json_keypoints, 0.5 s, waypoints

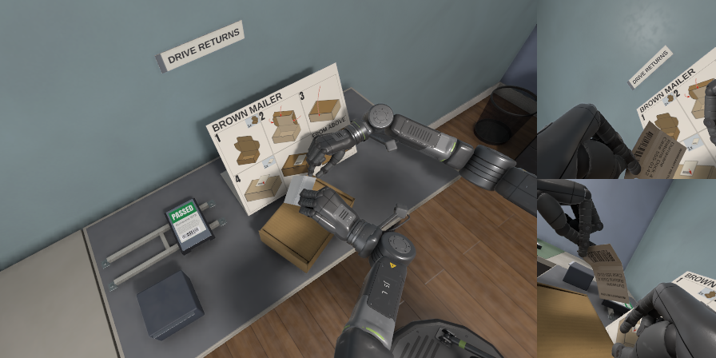R 696 -97 939, 15 61 -78, 45 66 61, 5, tips 15 32 124, 15 61 125, 6 43 74, -10 40 66, -22 39 60. L 645 22 1014, 82 -1 -58, -58 1 -82, 0, tips 10 -53 120, 20 -32 117, 6 -44 73, -10 -40 66, -21 -39 59. Base. Camera 435 330 1644, 41 -39 -82, -77 -64 -8
{"right": {"points": [678.4, -170.3, 1032.4, 690.8, -104.9, 931.8, 702.0, -88.5, 946.9], "thumb": [15.1, 32.2, 124.1], "index": [15.5, 60.9, 125.4], "middle": [6.2, 43.4, 74.1], "ring": [-9.7, 40.0, 66.0], "little": [-21.7, 39.2, 59.6]}, "left": {"points": [547.2, 23.4, 1083.1, 639.3, 21.9, 1005.5, 650.8, 21.8, 1021.9], "thumb": [10.0, -52.8, 119.9], "index": [20.3, -31.6, 117.1], "middle": [6.2, -43.6, 73.2], "ring": [-9.9, -40.3, 65.6], "little": [-21.0, -39.3, 59.2]}, "base": [0.0, 0.0, 0.000]}

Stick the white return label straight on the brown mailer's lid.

{"right": {"points": [678.4, -170.7, 1032.9, 690.8, -105.4, 932.2, 702.2, -88.8, 947.5], "thumb": [14.8, 32.5, 124.1], "index": [15.7, 61.6, 125.6], "middle": [6.1, 43.3, 74.1], "ring": [-10.5, 40.0, 65.8], "little": [-21.2, 39.2, 60.4]}, "left": {"points": [539.8, -25.7, 1083.1, 632.2, -23.6, 1005.9, 643.7, -23.2, 1022.2], "thumb": [14.7, -41.2, 123.9], "index": [16.4, -50.1, 125.3], "middle": [6.0, -43.3, 73.8], "ring": [-9.9, -40.4, 65.5], "little": [-20.7, -39.4, 59.3]}, "base": [0.2, -0.1, 0.000]}
